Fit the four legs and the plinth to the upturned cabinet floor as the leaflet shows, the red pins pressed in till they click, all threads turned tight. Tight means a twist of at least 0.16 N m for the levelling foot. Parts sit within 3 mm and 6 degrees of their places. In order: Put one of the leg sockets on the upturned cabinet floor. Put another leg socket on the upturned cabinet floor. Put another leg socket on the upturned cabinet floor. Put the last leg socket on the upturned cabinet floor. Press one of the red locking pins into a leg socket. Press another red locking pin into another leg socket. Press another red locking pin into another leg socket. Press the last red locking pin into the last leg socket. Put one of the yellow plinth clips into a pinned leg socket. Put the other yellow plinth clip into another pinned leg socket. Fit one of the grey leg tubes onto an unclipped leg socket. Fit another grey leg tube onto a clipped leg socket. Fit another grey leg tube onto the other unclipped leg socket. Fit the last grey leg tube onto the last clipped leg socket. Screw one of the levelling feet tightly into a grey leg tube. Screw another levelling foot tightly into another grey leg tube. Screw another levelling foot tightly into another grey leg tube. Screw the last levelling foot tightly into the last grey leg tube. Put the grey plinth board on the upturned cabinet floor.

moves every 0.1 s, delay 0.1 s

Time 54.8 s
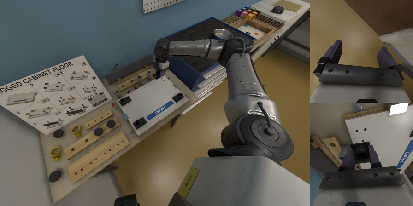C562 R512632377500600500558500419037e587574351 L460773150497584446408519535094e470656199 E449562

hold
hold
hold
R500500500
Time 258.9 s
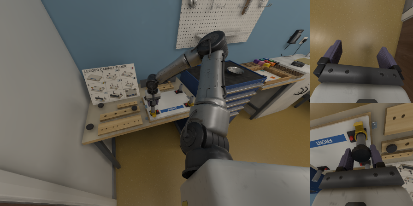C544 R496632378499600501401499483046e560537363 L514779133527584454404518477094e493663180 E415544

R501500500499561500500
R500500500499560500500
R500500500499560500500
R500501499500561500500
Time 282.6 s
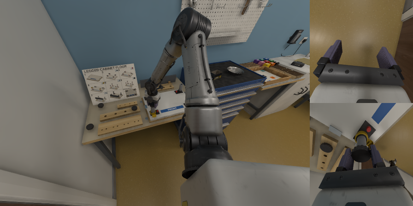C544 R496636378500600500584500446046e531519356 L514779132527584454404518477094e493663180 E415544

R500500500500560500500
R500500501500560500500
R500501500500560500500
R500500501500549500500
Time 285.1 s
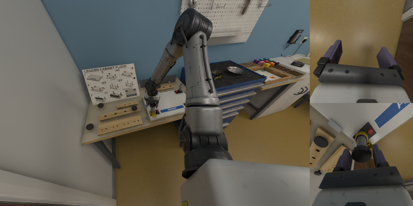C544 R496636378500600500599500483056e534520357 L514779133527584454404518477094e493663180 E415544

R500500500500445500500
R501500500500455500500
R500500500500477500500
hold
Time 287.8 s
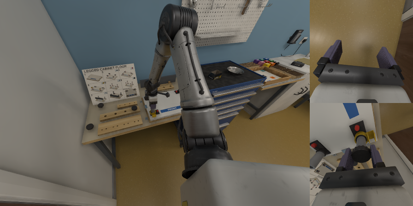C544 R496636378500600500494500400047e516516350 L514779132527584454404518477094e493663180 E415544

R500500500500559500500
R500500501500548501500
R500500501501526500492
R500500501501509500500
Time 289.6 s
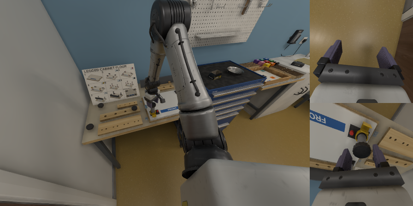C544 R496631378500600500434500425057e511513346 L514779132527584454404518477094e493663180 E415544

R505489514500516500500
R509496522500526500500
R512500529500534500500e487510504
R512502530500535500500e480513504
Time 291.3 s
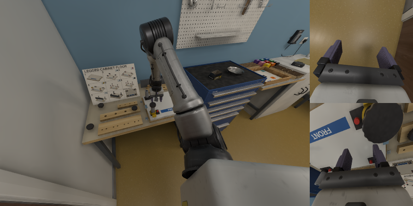C544 R501640395500600500401500483057e499524352 L514779132528584454405518476094e493663180 E415544

B510476537
B513467549
B514459559
B514453566
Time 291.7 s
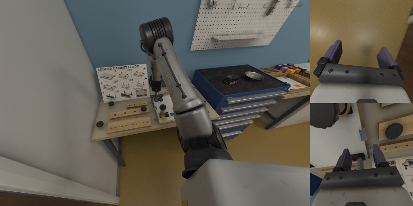C544 R500633397500600500402500481057e503517353 L518772135529584455405518475094e496656181 E415544

B513449572
B511445576
B508443578
B504444577
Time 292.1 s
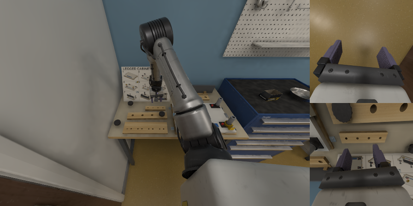C544 R499639400500600500402500481057e502523355 L517779138528584455405518475094e494663183 E415544

B501447573
B499452567
B496458560
R499500499 B495465550
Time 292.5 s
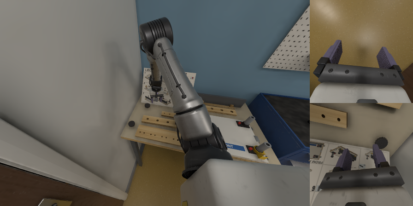C544 R498640404500600500402500482057e499525360 L514780143528584454405518475094e491664188 E415544

B496473538
B497485526
B498495513
hold
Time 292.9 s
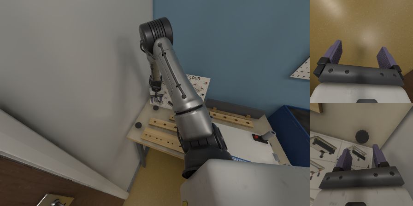C544 R502637399500600501401500484057e501522356 L513777138527585454404518478094e492661184 E415544

hold
hold
hold
hold
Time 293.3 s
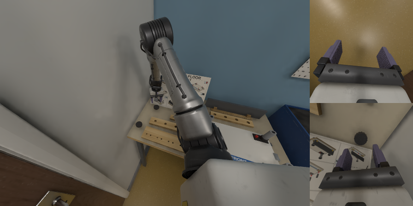C544 R507639395500600500401500484057e505523352 L518779133527584454404518477094e497663180 E415544

hold
hold
hold
R501507501
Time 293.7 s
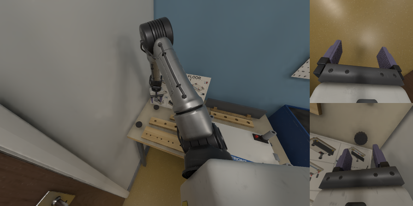C544 R507639394500600500401500484057e505523352 L518779132527584454404518477094e497663180 E415544

R501514500e498511507
R501518500e495514507
R501516501500499500500e496513507
R501510501
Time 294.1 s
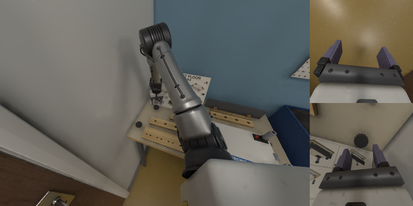C544 R507645395500600500401500484057e504527354 L518779132527584454404518477094e497663180 E415544

R500503500
hold
R500500500
hold
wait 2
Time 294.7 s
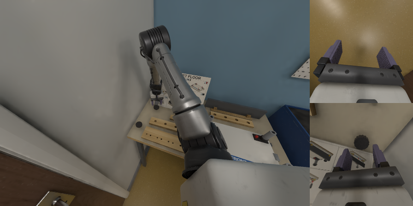C544 R507647395500600500401500483057e504529355 L518779132527584454404518477094e497663179 E415544

R501500500
hold
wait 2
R500505500500500500503
R500510500
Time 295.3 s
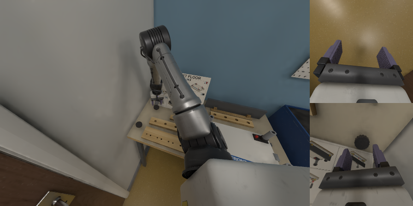C544 R508647395500600500401500483057e504529355 L518779132527584454404518477094e497663179 E415544

R500517500
R499520500
R500520500
R500517500e496515505
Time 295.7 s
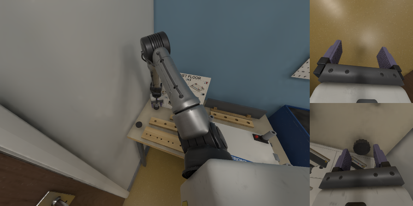C544 R507655395500600500401500483060e504536359 L518779132527584454404518477094e497663179 E415544

R500513500e495512503
R500509500
hold
R500501500
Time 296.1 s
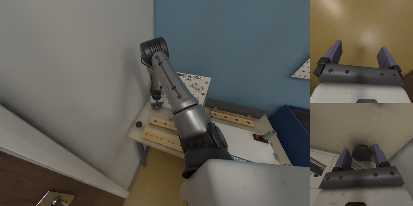C544 R507659395500600500401500483060e503539360 L518779132527584454404518477094e497663180 E415544

hold
hold
R500500500500500500482
hold
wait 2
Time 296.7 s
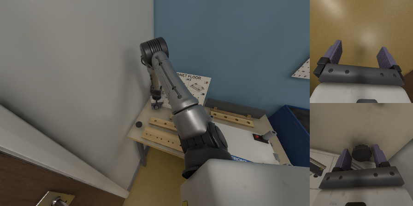C544 R507659395500600500401500483055e503539360 L518779132527584454404518477094e497663180 E415544

hold
hold
R500496500500500500494
R500490500
R500477503500497500500
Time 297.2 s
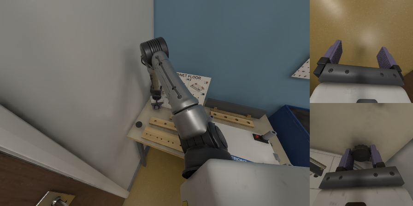C544 R507658395500600500401500483046e503538359 L518779132527584454404518477094e497663180 E415544

R500461508500491500500
R500450516500482500500
R500446525500473500500
R501446531500467500500
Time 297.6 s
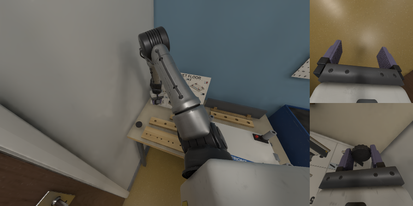C544 R507644398500600500405500470046e503529354 L518779132527584454404518477094e497663180 E415544

R501447532500465500500
R501456526500470499500
R500471518500479499500
R500485510500488500500
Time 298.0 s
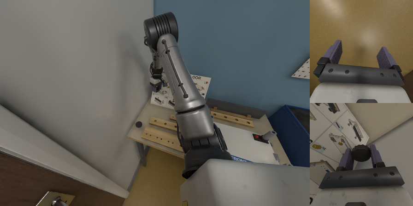C544 R508622411500600500429500429046e509520351 L518779133527584454404519477094e497663180 E415544

hold
R500499501
hold
hold
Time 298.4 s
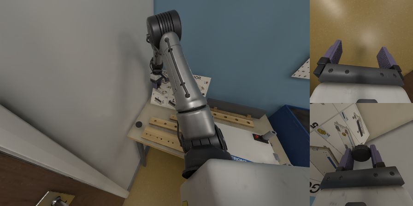C544 R508618413500600500437500422046e511519351 L518779132527584454404518477094e497663180 E415544

hold
hold
B501502495
B502506485
B502510474
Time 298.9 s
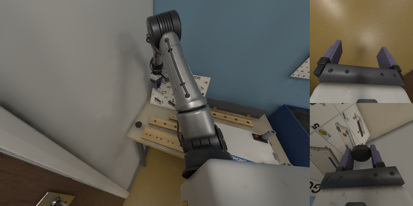C544 R509618413500600500436500423046e511519351 L517779132527584454404519478094e497663180 E415544

B503513464
B504517455
B504521446
B504524438
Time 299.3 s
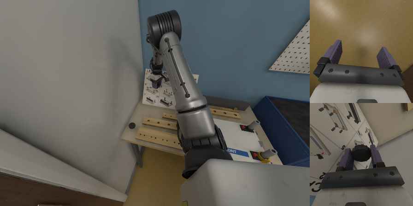C544 R515618412500600500434500425046e516519350 L513779132525584453404518481094e495663179 E415544

B504527432
B502530427
B500532422
B499533420
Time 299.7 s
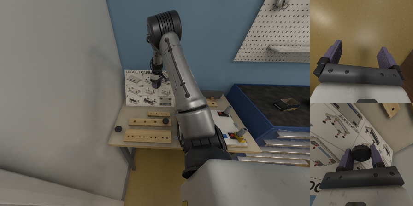C544 R511617417500600500434500424046e509518355 L512778136526584453404518480094e494662184 E415544

B497534418
B495533419
B493532420
B491530423
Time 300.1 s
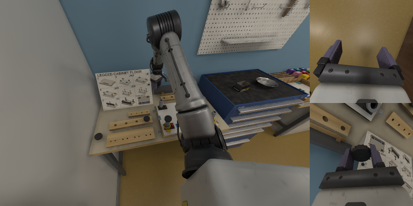C544 R517617416500600500432500426046e517518354 L509777135524584452403519483094e492661184 E415544

B490528427
B490524434
B490521441
B490518448
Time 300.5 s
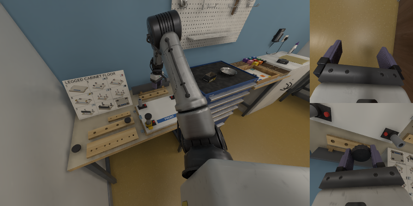C544 R508615417500600500436500424046e507516355 L513776136527584453404519479094e494660184 E415544

B491514457
B493510467
B496507478
B498504488
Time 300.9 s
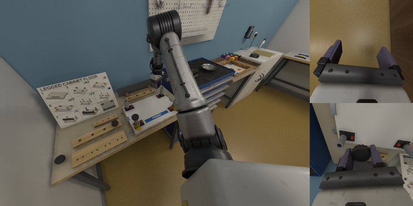C544 R504614418500600500437500423046e505515356 L513775137527584454404519477094e492659185 E415544

hold
hold
hold
hold
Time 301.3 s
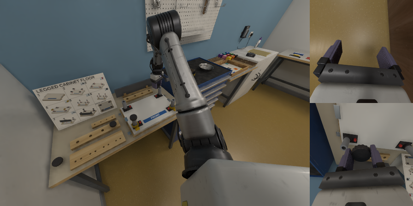C544 R505616419500600500437500422046e508517357 L515777139527584454404519477094e494661186 E415544

hold
hold
hold
R501501505500495500500
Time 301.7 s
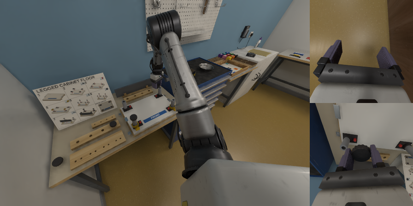C544 R505616419500600500437500422046e508517357 L515777138527584454404519477094e494661186 E415544

R501503511500488500500
R501506520500478500500
R501507528500469500500
R502508531500465500500
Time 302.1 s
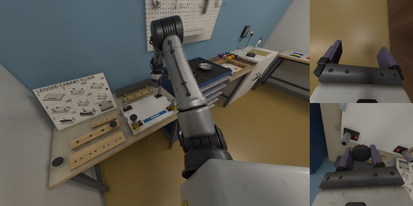C544 R505618425500600500457500410046e511520360 L514777138527584454404518477094e494661186 E415544

R502508531501466500500
R502507524501474500500
R501504515500483500500
R501502507500492500500
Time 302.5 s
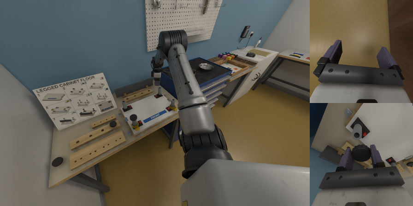C543 R506621437500600500499500400046e518530368 L515777138527584454404519477094e494661186 E415544

hold
hold
hold
R502501500
R505503500
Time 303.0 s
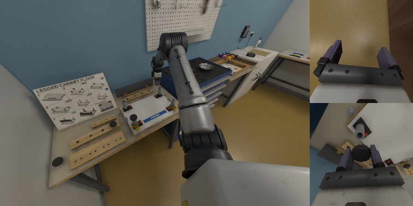C544 R506621438500600500504500400046e519532370 L514777138527584454404518477094e494661186 E415544

R510506500500500501500
R513509501
R512510501
R508509500
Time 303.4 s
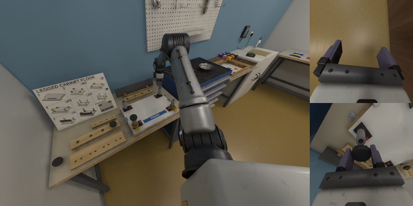C544 R510624438499600500503500400046e522533371 L515777138527584454404518477094e494661186 E415544

R504507500
R502505500
hold
R500501500
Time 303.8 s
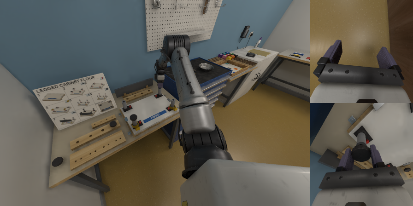C544 R512627438499600500504500400046e523534371 L514777138527584454404518477094e494661186 E415544

hold
hold
hold
R500502500
R500504500
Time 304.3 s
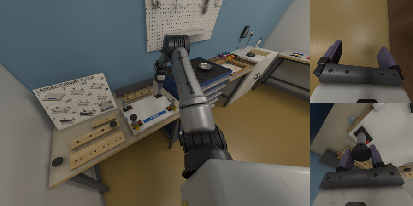C544 R512627438499600500504500400046e523534372 L514777138527584454404518477094e494661186 E415544

R500506500
R500505500
R500505500
R500506500
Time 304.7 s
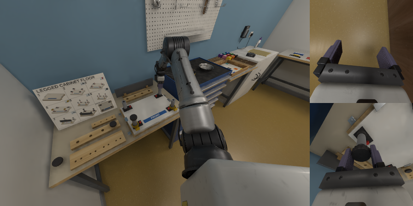C544 R512629438499600500504500400046e523536372 L514777138527584454404518477094e494661186 E415544

R500500500
hold
hold
hold
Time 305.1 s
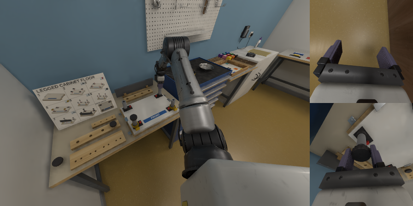C544 R512629438499600500504500400046e523536372 L514777138527584454404518477094e494661186 E415544

hold
hold
R500500500500521500500
R500501500500541500500
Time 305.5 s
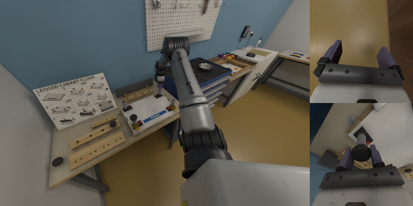C544 R512629438499600500501500400046e523536372 L514777138527584454404518477094e494661186 E415544

R500501500500549500500
R500501500500550500500
R500501500500550500500
R500501499500550500500
